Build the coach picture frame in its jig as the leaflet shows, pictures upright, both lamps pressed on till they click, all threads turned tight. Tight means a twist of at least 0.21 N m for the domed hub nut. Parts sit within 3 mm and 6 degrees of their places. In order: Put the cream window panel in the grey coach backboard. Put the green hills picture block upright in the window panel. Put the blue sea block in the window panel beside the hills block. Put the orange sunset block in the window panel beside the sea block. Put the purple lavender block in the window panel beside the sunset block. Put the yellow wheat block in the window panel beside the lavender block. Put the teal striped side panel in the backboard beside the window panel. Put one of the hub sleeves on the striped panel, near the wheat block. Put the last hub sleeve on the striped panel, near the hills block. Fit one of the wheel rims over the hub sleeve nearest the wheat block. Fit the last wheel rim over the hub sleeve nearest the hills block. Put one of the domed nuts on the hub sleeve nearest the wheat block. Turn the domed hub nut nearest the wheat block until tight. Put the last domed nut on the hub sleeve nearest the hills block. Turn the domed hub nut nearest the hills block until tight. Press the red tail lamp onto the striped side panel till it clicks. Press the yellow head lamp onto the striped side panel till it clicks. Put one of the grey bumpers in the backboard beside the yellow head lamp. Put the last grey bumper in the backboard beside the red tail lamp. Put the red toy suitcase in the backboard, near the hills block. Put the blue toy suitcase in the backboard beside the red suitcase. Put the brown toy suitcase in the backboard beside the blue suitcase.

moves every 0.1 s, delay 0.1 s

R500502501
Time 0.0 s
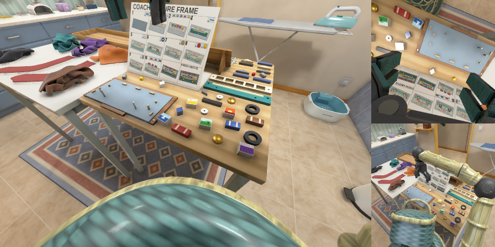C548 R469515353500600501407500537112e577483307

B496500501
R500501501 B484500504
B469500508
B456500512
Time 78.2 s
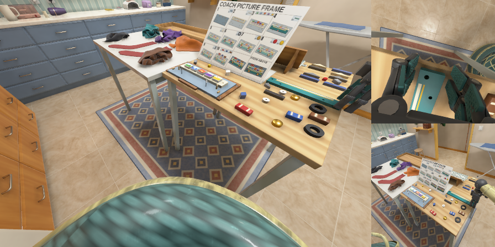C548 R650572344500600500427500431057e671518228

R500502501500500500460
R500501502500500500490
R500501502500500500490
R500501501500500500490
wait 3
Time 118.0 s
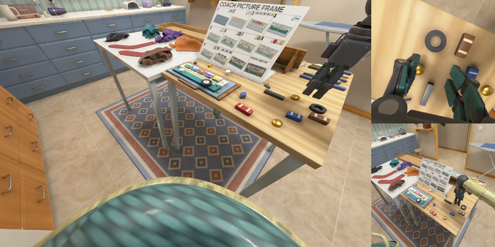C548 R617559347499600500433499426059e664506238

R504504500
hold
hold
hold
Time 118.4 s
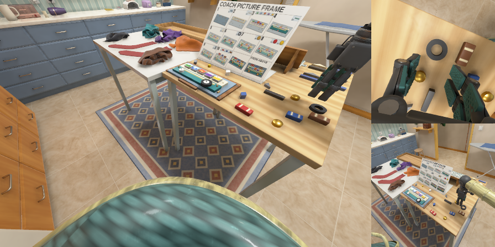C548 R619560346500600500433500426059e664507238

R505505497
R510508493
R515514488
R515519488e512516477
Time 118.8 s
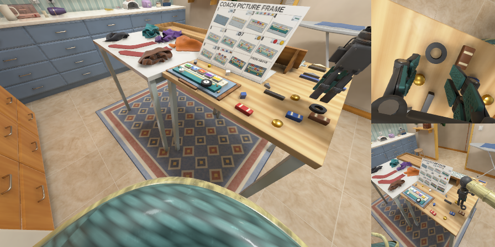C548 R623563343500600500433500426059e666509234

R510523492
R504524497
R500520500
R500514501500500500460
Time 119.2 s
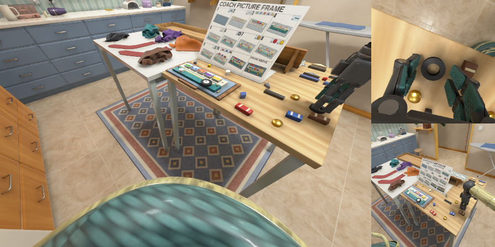C548 R626572340500600500433500426059e669514231

R501508501500500500460
R500503501500500500460
R499501501500500500490
R500501502500500500490
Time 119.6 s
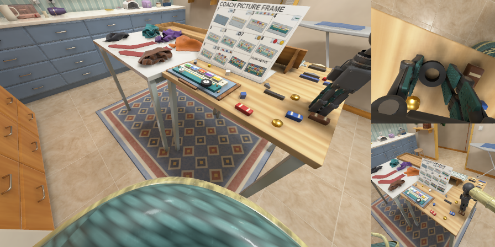C548 R626573340500600500433500426046e670514231

R500501502500500500490
hold
hold
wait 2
R500494501
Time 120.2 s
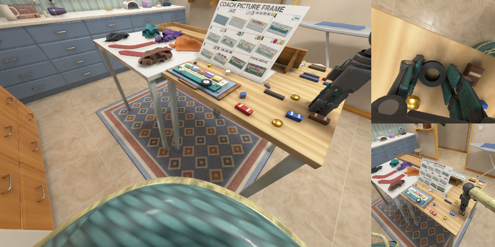C548 R626573341500600500433500426046e669514231

R500484501
R500474501e497492491
R497470502e495490494
R482474510e489483505
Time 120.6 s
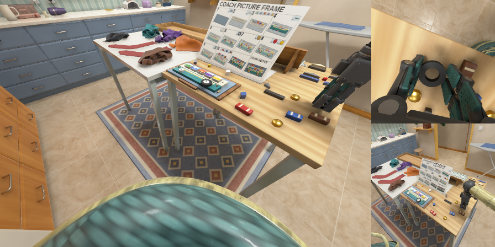C548 R626565341500600500433500426046e668511231

R465480519e483476518
R451490527500501499500e479473528
R445498529e476474533
R443503530500501501500e474476535
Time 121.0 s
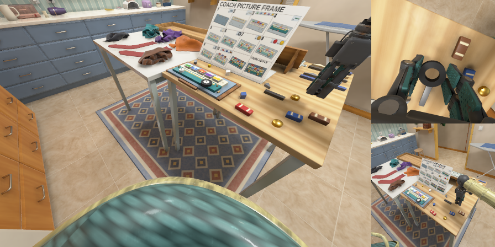C548 R609557349501600500432501426046e659501245

R443503530500501501500e472478535
R442502530e470479535
R442502530500501501500e468481535
R443502531501502501500e466482535
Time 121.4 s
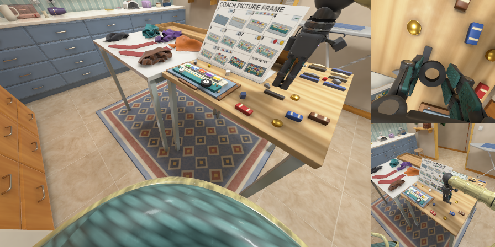C548 R581557362501600499431500427046e645493264

R443502531e464484534
R442502530e462486534
R443503530500501501500e460488534
R443502530e459489533
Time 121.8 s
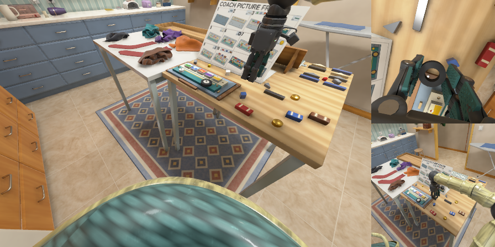C548 R557557374500600499430500429046e628488281

R443502531501501500500e457491532
R443502531501501500500e455493531
R443502530e454494529
R443502530500501501500e452496528
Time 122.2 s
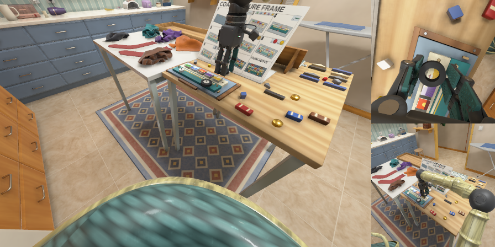C548 R535557385501600500429500429046e608487298

R443502531e451499527
R444502531501501500500e451501525
R446502529501501500500e451503522
R452504525e456504518
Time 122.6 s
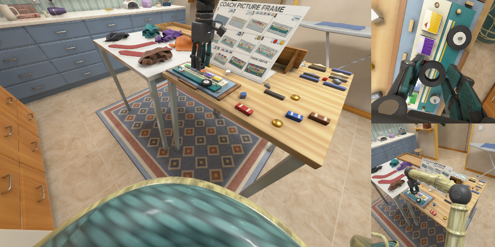C548 R510557397501600499428500430046e586490311

R461507522501501501500e464504513
R475511515e477502508
R487516509e490500503
R496514504e498497499
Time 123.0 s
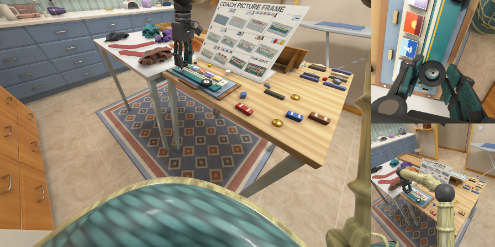C548 R495561405500600500428500431046e574494318

R500508502
R501504501
hold
hold
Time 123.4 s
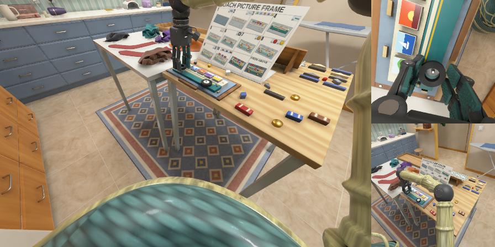C548 R495563405500600500428500431046e575495318

hold
R501504500
R501506499
R502506499
R502504500
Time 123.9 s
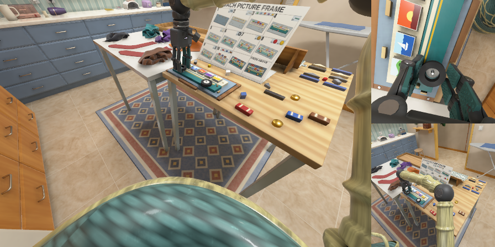C548 R495564404500600500428500431046e575495318

R500503501
hold
R499502502
R500502503
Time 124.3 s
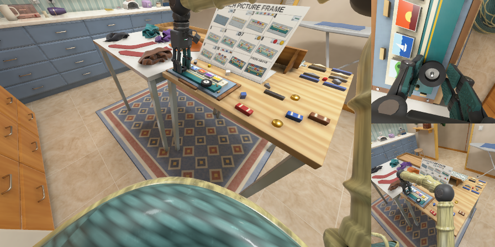C548 R495565404500600500428500431046e575495318

hold
R501502501
R501503500
R500504500
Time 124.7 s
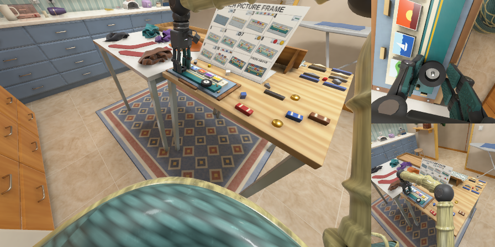C548 R495565404500600500428500431046e575495318

R500504501
hold
hold
R500503501
R500505501
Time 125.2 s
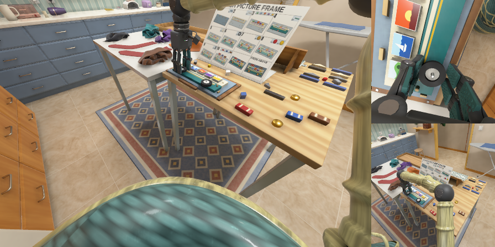C548 R495566404500600500428500431046e575495318

R500505501
R500504501500500500510
R500503501500500500508
hold
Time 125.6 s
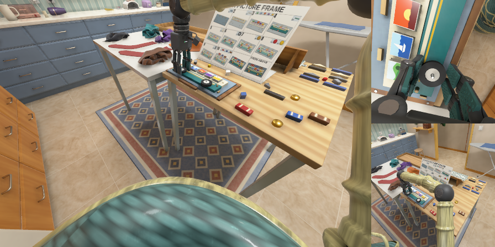C548 R495567404500600500428500431055e575495318

hold
R500501501
R500494501
R501487500
